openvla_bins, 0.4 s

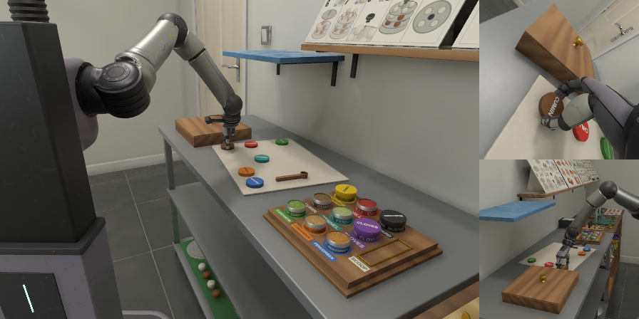R -47 -58 1173, 0 93 38, -11 -38 92, 46, tips 13 9 104, 20 68 105, 6 68 105, -9 34 52. Base. Camera 416, 0 -92 -38

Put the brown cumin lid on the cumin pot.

147 126 91 128 159 141 99 127 121 130 128 131 130 128 132 130 128 129 126 128 128 128
